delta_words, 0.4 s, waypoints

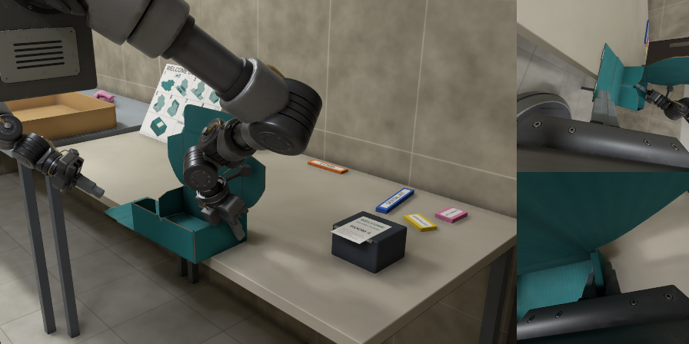R -51 543 1109, 33 88 34, 72 0 -70, 9. L -428 529 1326, 84 52 -15, 43 -81 -40, 0. Base. Camera 1353, 0 34 94, 100 0 0

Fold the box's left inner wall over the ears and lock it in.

R down 5 tipaway 1 tipright 1 close 2 L left 14 down 85 away 6 ccw 6 tipright 7 B500500500
